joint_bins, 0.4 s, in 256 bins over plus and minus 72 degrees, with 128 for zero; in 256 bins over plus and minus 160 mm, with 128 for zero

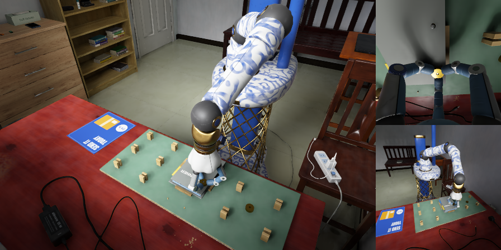R joints -36 66 -44 74 48 58 -69, 619 114 792, 0 0 -100, 60 80 0, 17, tips 0 -18 132, 13 7 132, -14 9 132. Torso joints 522. Base. Camera 1036 323 1377, -67 -42 -61, -52 86 -2

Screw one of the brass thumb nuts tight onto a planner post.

123 134 116 127 140 135 209 5 128 128 128 128 128 128 128 128 128 127 128 128 128
